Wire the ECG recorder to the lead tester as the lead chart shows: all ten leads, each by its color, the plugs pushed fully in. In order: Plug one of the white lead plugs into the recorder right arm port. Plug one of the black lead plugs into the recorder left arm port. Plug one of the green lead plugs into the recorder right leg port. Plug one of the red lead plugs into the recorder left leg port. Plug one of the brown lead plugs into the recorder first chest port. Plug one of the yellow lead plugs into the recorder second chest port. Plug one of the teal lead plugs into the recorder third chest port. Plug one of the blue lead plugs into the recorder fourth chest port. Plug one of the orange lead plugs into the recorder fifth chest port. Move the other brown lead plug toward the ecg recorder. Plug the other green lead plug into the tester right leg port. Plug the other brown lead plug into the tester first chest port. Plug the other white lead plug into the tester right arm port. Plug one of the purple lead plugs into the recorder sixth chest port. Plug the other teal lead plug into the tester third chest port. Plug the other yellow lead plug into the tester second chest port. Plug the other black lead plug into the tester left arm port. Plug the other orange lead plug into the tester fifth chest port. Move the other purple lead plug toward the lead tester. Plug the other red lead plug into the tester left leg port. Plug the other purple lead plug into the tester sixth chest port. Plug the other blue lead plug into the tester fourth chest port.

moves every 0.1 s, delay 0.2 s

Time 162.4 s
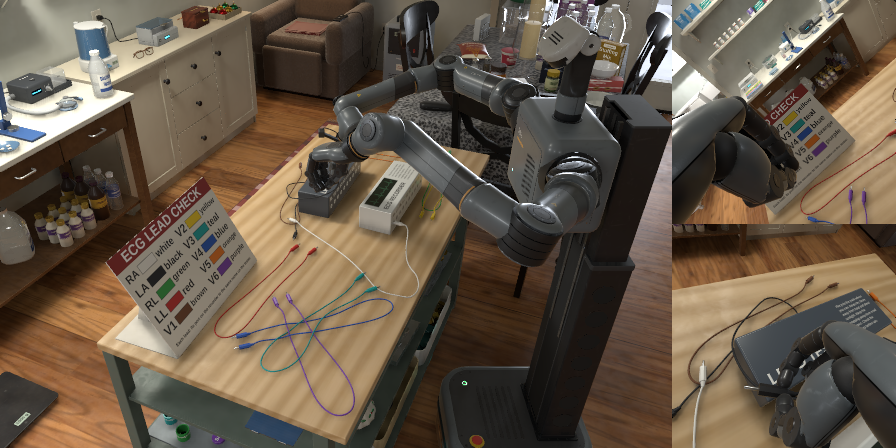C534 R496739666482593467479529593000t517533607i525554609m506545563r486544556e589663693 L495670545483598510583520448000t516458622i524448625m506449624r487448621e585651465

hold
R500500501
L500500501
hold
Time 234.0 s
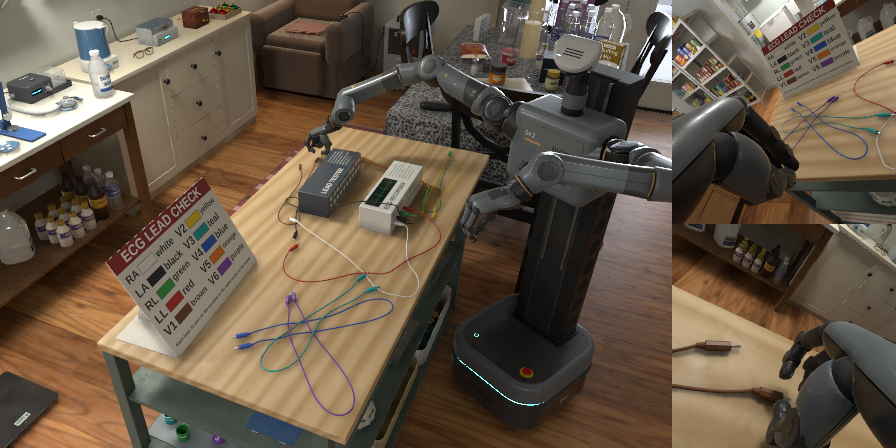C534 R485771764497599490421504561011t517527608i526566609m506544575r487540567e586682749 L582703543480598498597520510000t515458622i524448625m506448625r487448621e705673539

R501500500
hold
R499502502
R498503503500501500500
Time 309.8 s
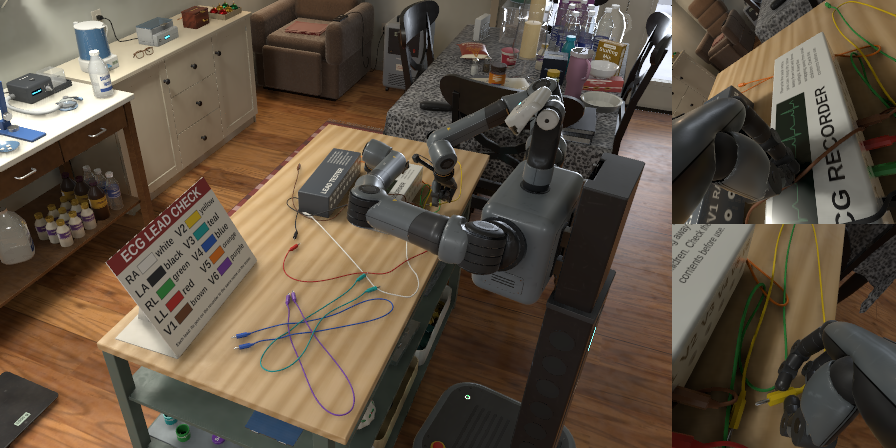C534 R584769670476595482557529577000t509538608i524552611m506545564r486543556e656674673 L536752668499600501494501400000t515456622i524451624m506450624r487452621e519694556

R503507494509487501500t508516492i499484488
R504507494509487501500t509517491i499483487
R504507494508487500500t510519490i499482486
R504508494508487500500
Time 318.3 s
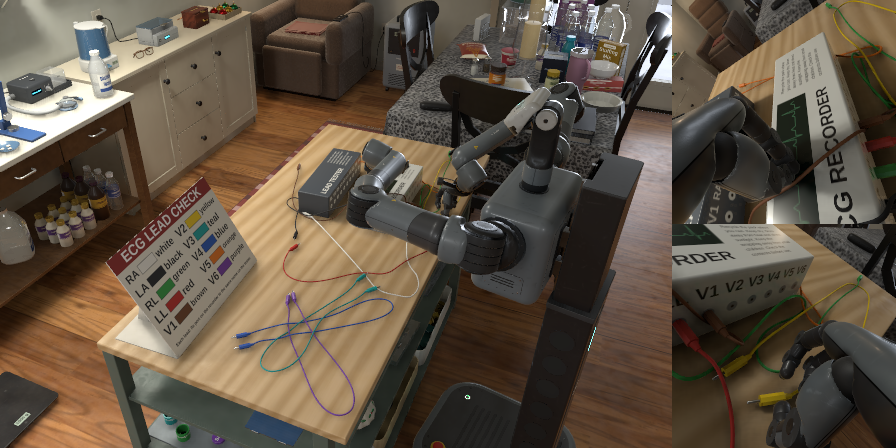C534 R588772665475596491498509600012t517527608i526566609m506544575r487540566e671676667 L536752669499600501494501400000t515456622i524451624m506450625r487452621e519694556

R501503503498485503500
R501502502499491502500
R500501501500497501500
hold
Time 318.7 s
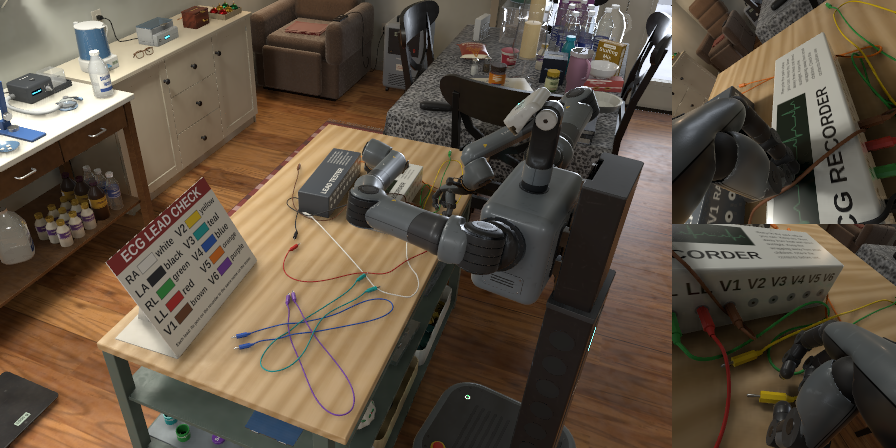C534 R588773666474595483474510596012t517527608i526566609m506544575r487540566e681677661 L536752669499600501494501400000t515456622i524451624m506450625r487452621e519694556

hold
hold
R500501500
R500504500
R500506500
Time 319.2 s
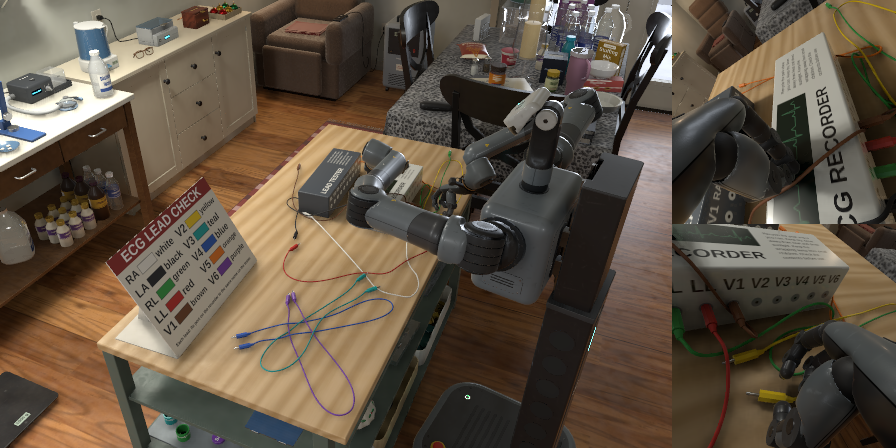C534 R588773666474595482471510595012t517527608i526566609m506544575r487540566e682677661 L536752669499600501494501400000t515456622i524451624m506450625r487452621e519694556

R500506500499500501500
R500505500
R499505500
R499506500
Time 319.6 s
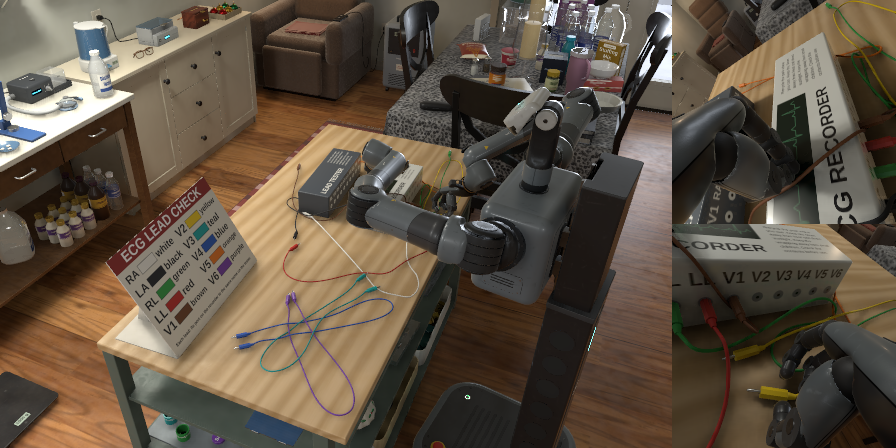C534 R589776666473594481471511595012t517527608i526566609m506544575r487540566e681677662 L536752669499600501494501400000t515456622i524451624m506450625r487452621e519694556

R500506500
R500505500
R500505500
R500500500 L500500500
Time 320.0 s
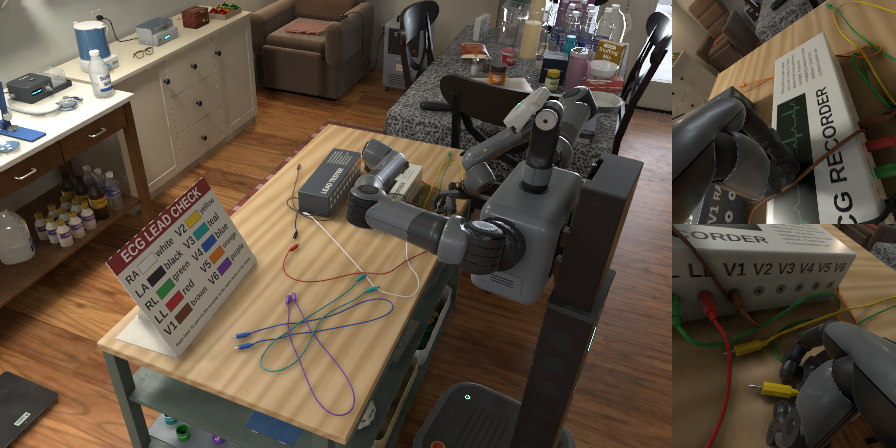C534 R588778666473594481471511595012t517527608i526566609m506544575r487540566e679677663 L536752669499600501494501400000t515456622i524451624m506450625r487452621e519694556

Ri500500501
hold
hold
hold
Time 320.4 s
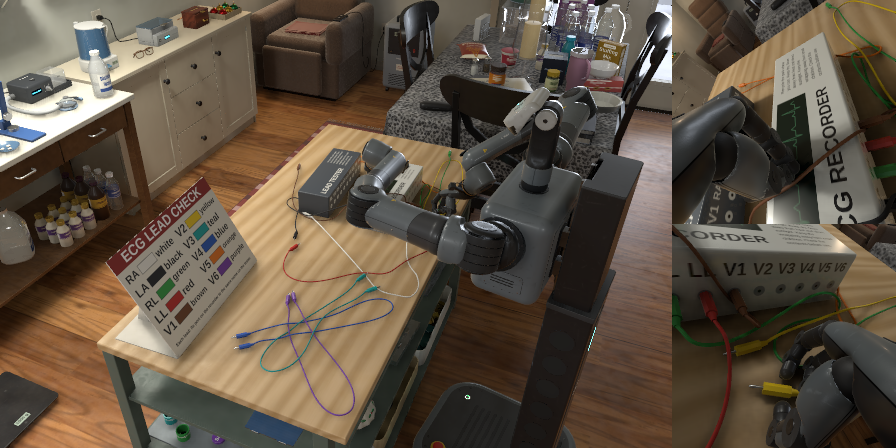C534 R588778666473594481471510595011t517527608i526566609m506544575r487540566e679677663 L536751669499600501494501400000t515456622i524451624m506450625r487452621e519694556

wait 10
Rt501502500i500498500
Rt500505500i499495500
R500501500500501499500
Ri500495500
Ri499495500
Rt500501500i499495500
Rt500502500i499495500
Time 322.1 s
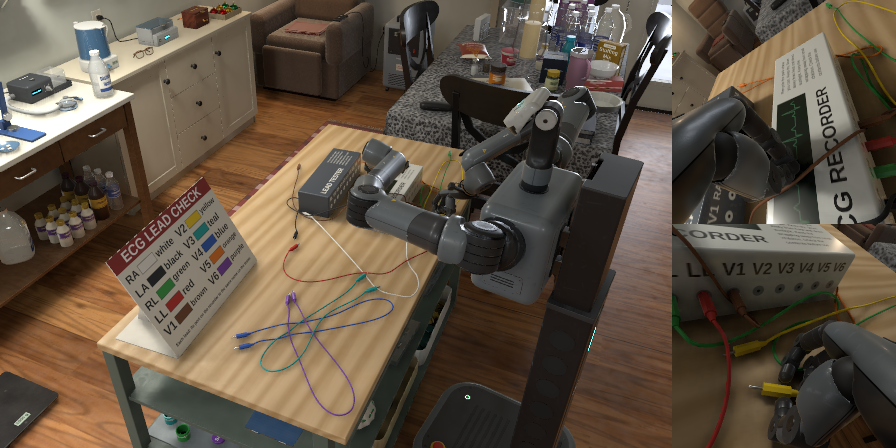C534 R588778666473595482472511595005t517531608i525561609m506544575r487540566e678677663 L536752669499600501494501400000t515456622i524451624m506450625r487452621e519694556

Rt500503500i499495500
Rt500501500i500499500
Rt501506497i500494496m500500499r500500499
Rt502512494i499488493m500500497r500500497
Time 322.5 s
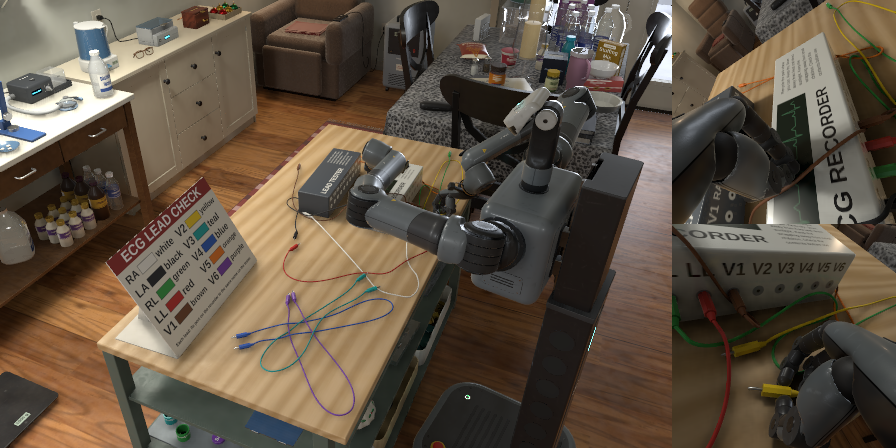C534 R588778666473595482472511595001t517533608i525556610m506544575r487540566e678677663 L536751669499600501494501400000t515455622i524451624m506450625r487452621e519694556

Rt503517491i499484489
Rt503515493i499486492m500500497r500500497
Rt504516492i499485490m500500497r500500497
Rt504516492m500500497
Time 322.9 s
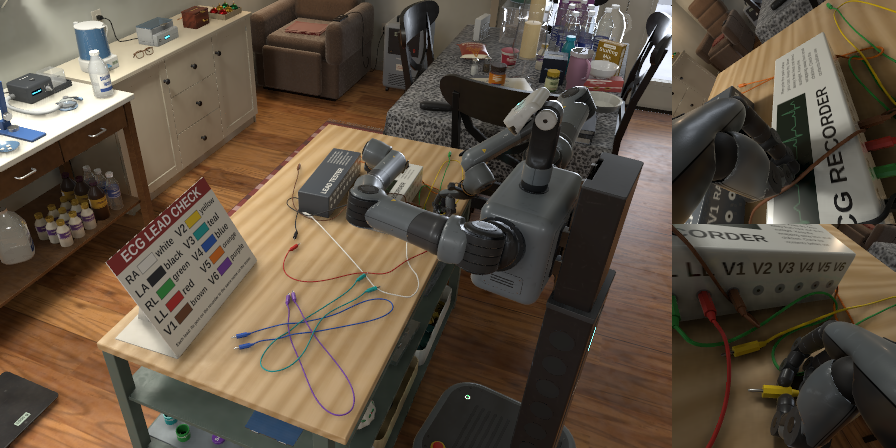C534 R588778666473595482472511595000t516534607i525555608m506544573r487540564e678677664 L536752669499600501494501400000t515455622i524451624m506450625r487452621e519694556

Rm500500497r500500497
Rm500500497
Ri499484490m500500497r500501497
R500498500
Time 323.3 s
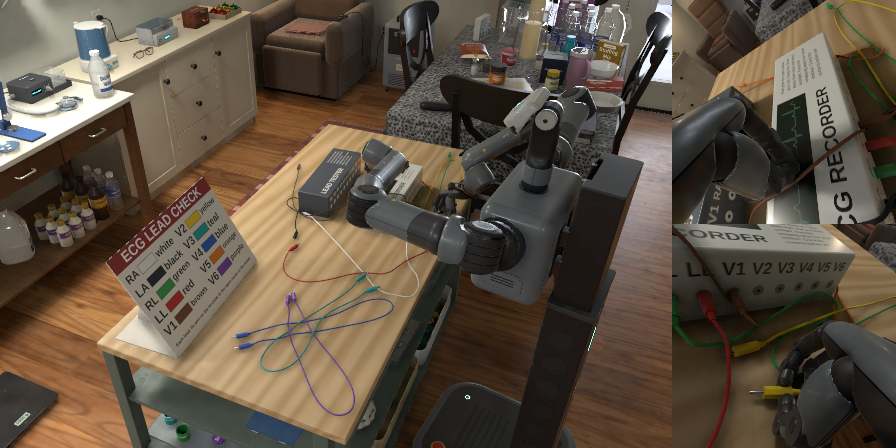C534 R588778666473595482472511595000t515535607i525555609m506544569r487540561e678677663 L536751669499600501494501400000t515455622i524451624m506450625r487452621e519694556

R500488500500501500500m500500497r500501498
R499475501499503499500i499485490r500501498
R498470503495512497500t504511495i499489493m500501498
R498470504491523496500t504508496i499491495r500501499
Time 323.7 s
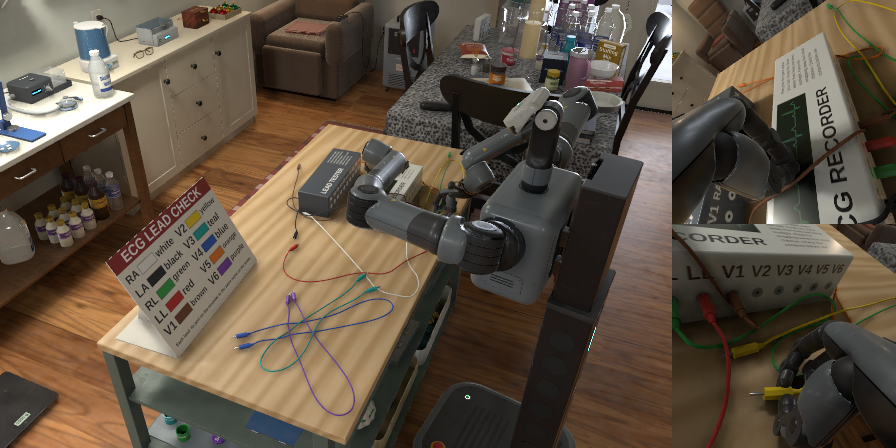C534 R588776666473595482472511596000t515535607i525554609m506544565r487541558e680677662 L536752669499600501494501400000t515456622i524451624m506450625r487452621e519694556

R497473505488528496500t504510496i499490494
R496477506487529496500t504512495i499488493r500501500
R493483508486530498500t504514493i499487491
R490491510486530500500t505516492i499485490
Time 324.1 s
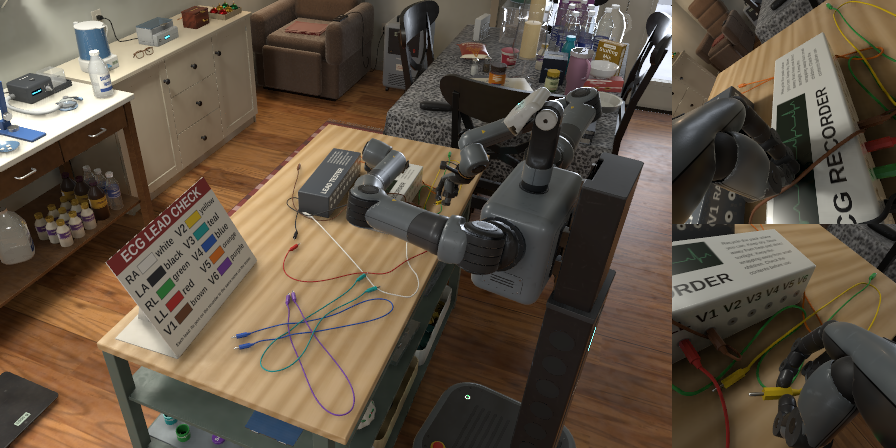C534 R588763667472594478501523597000t515535607i525554609m506545563r486542556e682676661 L536751669499600501494501400000t515455622i524451624m506450625r487452621e519694556

R488503510486529501500t505517491i499484489
R488515509487528502500
R489521507490523502500
R491520505493517502500
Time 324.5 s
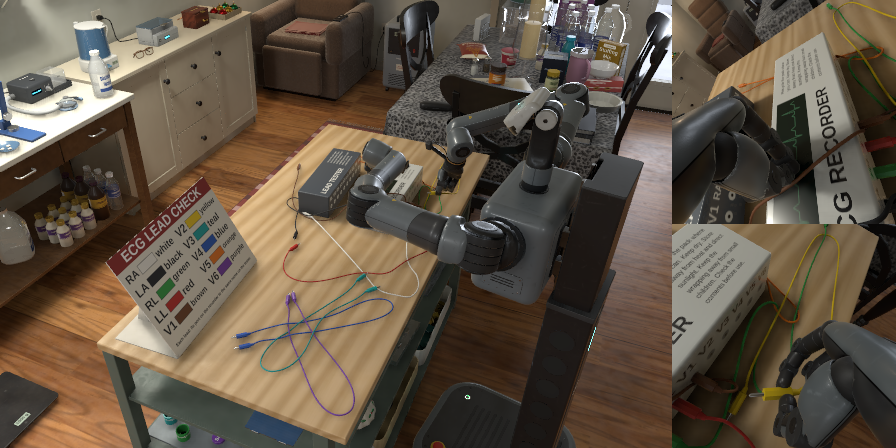C534 R584759671463589473542542580000t514535607i525554609m506545563r486543556e673675666 L536751669499600501494501400000t515455622i524451624m506450625r487452621e519694556

R495513503496509502500
R498505501499503501500
R500500500t506515492i499485490
R500499500500500500500t505511495i499489493
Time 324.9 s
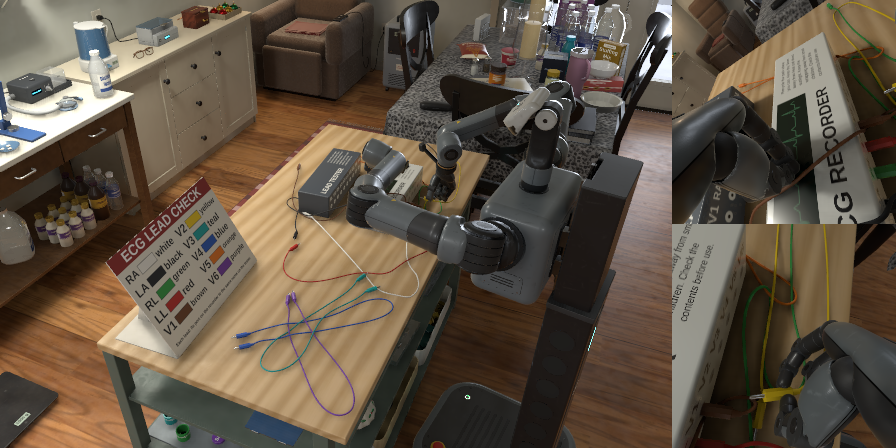C534 R579767673453585474560552561000t514535607i525554609m506545563r486543556e666675670 L536751669499600501494501400000t515455622i524451624m506450625r487452621e519694556

Rt505508497i500492495m500500499
hold
hold
Rm500500501
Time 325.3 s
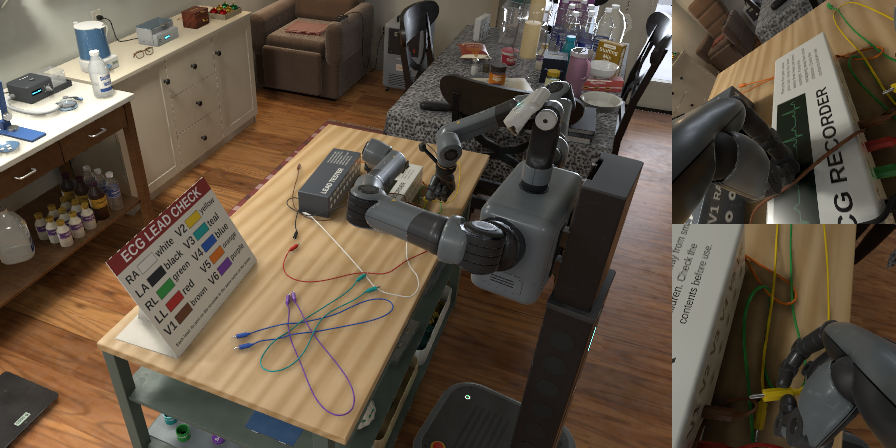C534 R579767673453584475560552561000t514535607i525554609m506545563r486543556e666675670 L536751669499600501494501400000t515455622i524451624m506450625r487452621e519694556

hold
hold
hold
hold
hold
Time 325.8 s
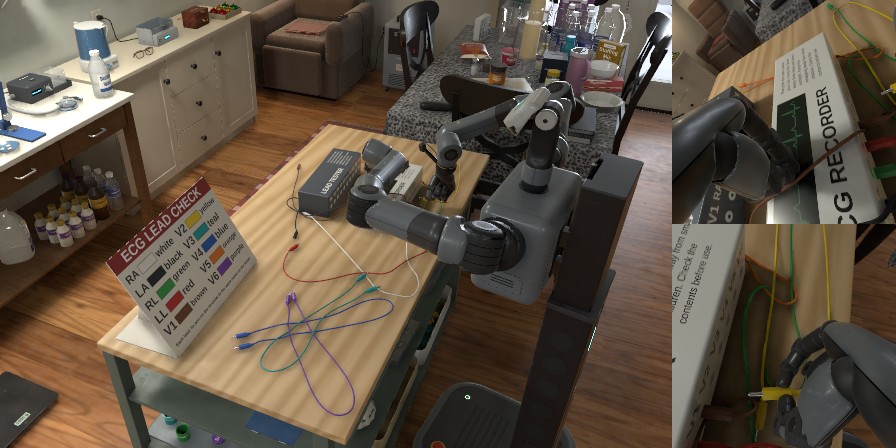C534 R579767673453584475560552561000t515535608i525554609m506545564r486543556e666675670 L536751669499600501494501400000t515455622i524451624m506450625r487452621e519694556

hold
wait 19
Rt502509496
hold
hold
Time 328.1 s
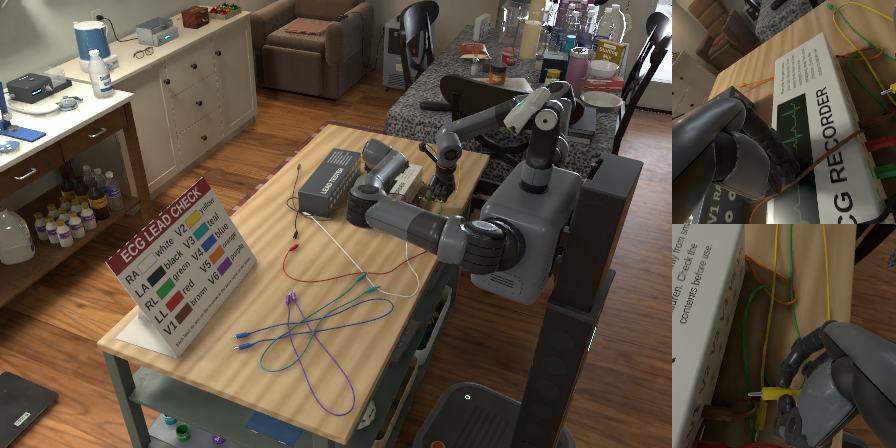C534 R579767673453584475560552561000t515534608i525554609m506545564r486543556e666675670 L536751669499600501494501400000t515455622i524451624m506450625r487452621e519694556

hold
hold
hold
hold
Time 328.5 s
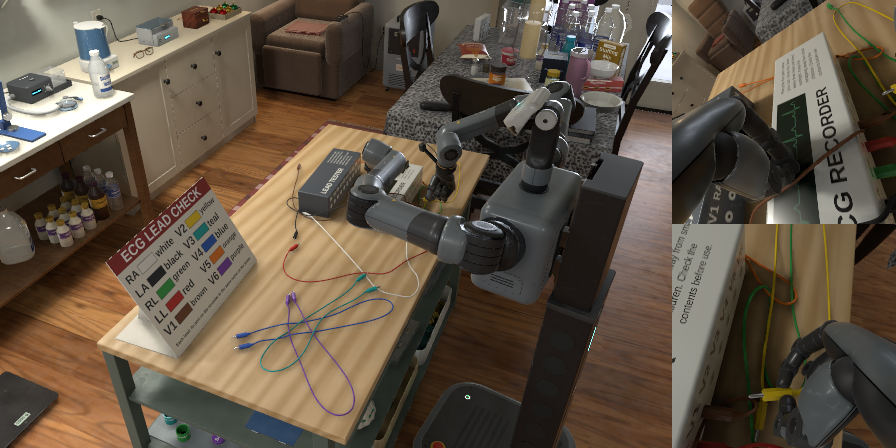C534 R579767673453584475560552561000t514535608i525554609m506545564r486543556e666675670 L536751669499600501494501400000t515455622i524451624m506450625r487452621e519694556

hold
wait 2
R495503502498503498500e489498504 L499495500
R490506505496506496500e479497507 L499492500499500499500
R488505506495507496500 L499497500
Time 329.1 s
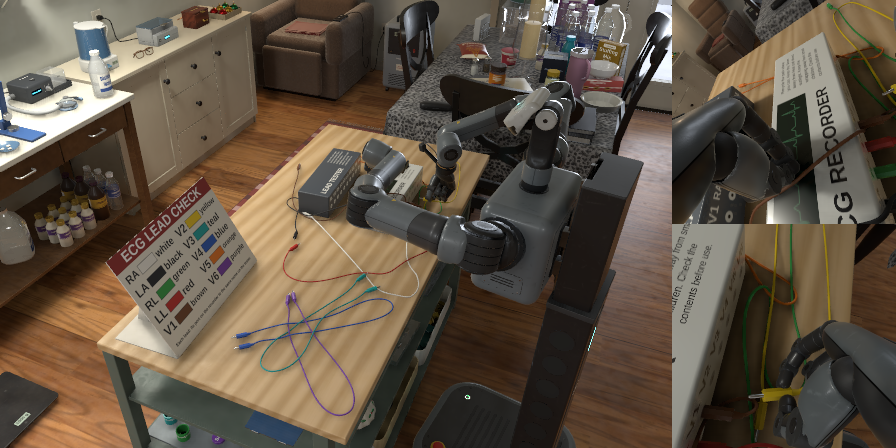C534 R579767673453585474561552560000t514535608i525554609m506545564r486543556e666675670 L536751669499600501494501400000t515455622i524451624m506450625r487452621e519694556

R490504505495507496500 L500506500499500499500
R492503504495507496500t504511495i499490494 L501509500
R492502504495506496500t504513494i499488493 L501509499
R493501503497504498500t505514492i499487491 L501509499
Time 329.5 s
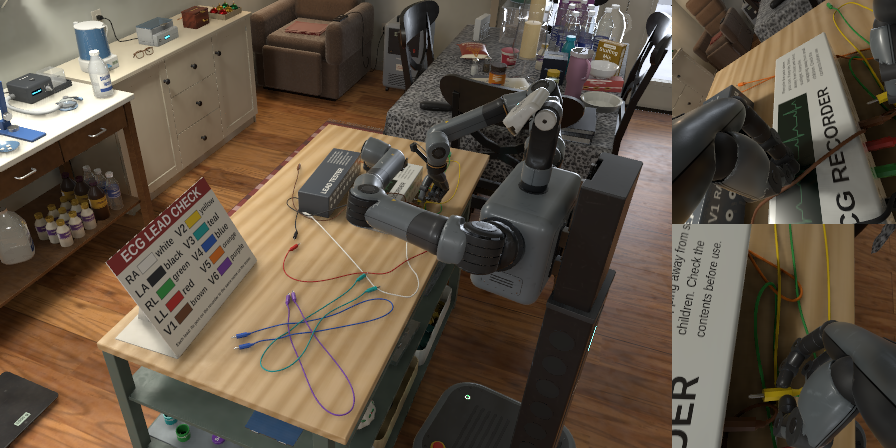C534 R575769676456586473570552550000t514535608i525554609m506545564r486543556e657675672 L536751669501600499494499400000t515455622i524451624m506450625r487452621e519694556

R495501503t504510495i499491494m500500499 L501511498
R496501502500500500500t504508496i500492495
R496501503
R495501503
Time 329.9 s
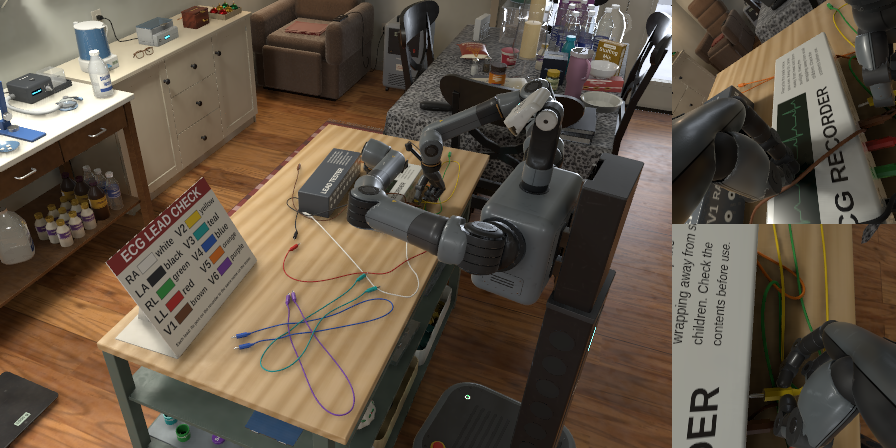C534 R573770677457586472574551544000t514535607i525554609m506545563r486543556e652676674 L536752669500600501494501400000t515455622i524451624m506450624r487452621e519695556

R495501503
hold
Rt504509496m500500501
Rt504511495i499490494
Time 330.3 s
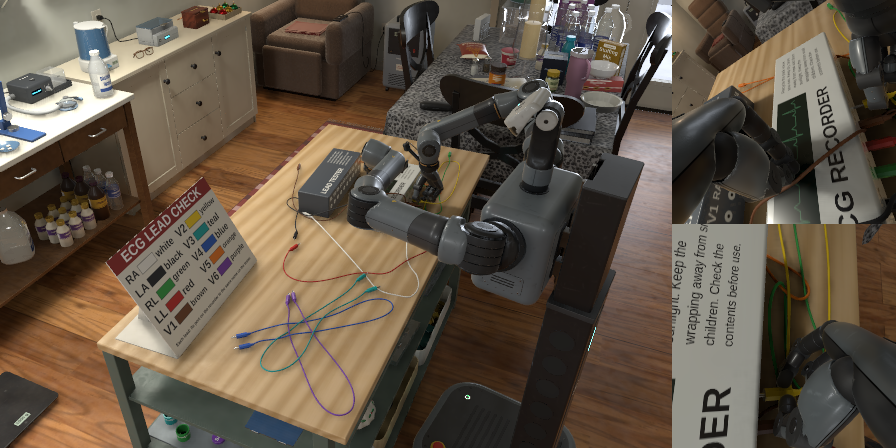C534 R571770677457586472574551544000t514535607i525554610m506545563r486543556e650676674 L536752669500600501494501400000t515455622i524451624m506450624r487452621e519695556

R498500501t504512494i499488492
Rt505514493i499487491
R500500500t505516492i499485490
R503500499t506517491i499484489
R507500497t505515492i499486490
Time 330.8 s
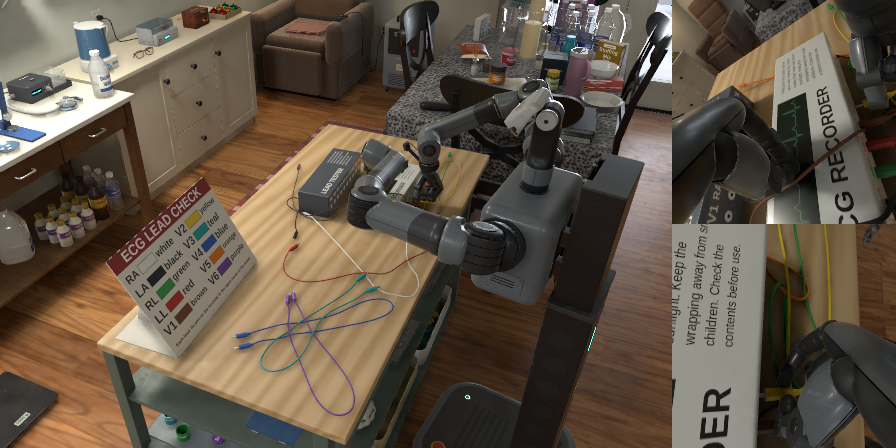C534 R571770677457586472573551544000t514535607i525554609m506545564r486543556e650676674 L536752669500600501494501400000t515455622i524451624m506450624r487452621e519695556

R509498496t505510495i499490493m500500499
R512495496t504507497i499492496
R516492494
R514492494i499492495
